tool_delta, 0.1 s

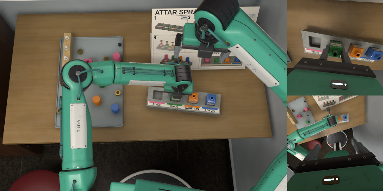R 148 783 376, -1 100 0, 99 1 -11, 110. L 135 1281 433, 0 100 0, 99 0 -12, 38. Base. Camera 1344, 0 95 32, 100 0 0

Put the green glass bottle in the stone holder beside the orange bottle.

R500500500 L500500511500500500488 B500500500
